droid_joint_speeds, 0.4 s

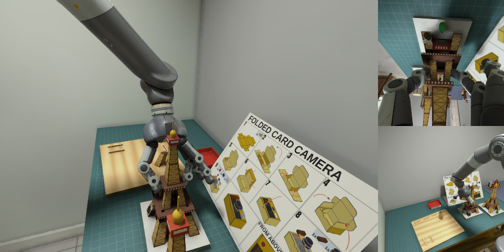R joints -24 34 -8 103 -46 63 17, 590 33 135, 3 -48 -88, 100 5 0, 43, tips 0 -35 176, 30 98 175, 0 31 178, -30 98 175. Torso joints 753. Base. Camera 503 -371 480, 28 87 -40, 96 -28 5

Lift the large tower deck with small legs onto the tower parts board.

[0.00, -0.01, 0.00, 0.00, 0.00, 0.01, -0.01, 0.82, 0.000, 0.000, 0.000, 0.000, -0.009, 0.003, 0.000, 0.000, 0.000, 0.000, -0.009, 0.003, 0.000, 0.000, 0.000, 0.000]
